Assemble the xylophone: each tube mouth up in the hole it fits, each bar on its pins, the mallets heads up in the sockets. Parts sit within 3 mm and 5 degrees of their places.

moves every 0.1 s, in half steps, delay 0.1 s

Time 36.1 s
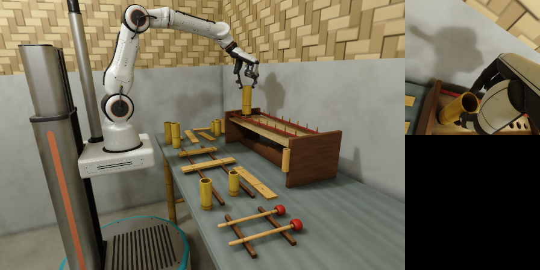C517 R558529558502600500600498494026t521535676i522599678m509564589r485560579l469560572e432454508

R499520497501500498500
R498518499
R498518499
R499526497
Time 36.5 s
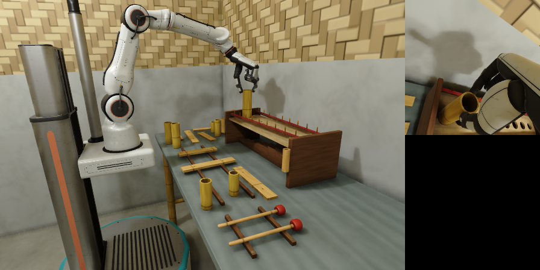C517 R559533558502600500600498494026t521535676i522599678m509564589r485560579l469560572e433454508

R499540497
R499556497
R498566499
R498572499
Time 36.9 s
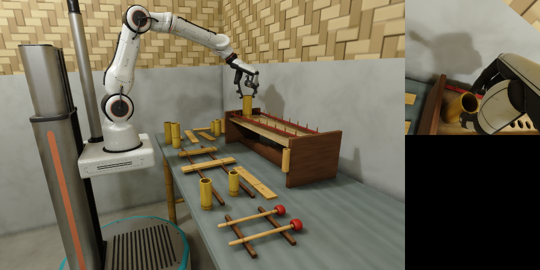C517 R559544558502600500600498494026t521535676i522599678m509564589r485560579l469560572e435455509

R498572499
R497570497
R497560497
R499544497
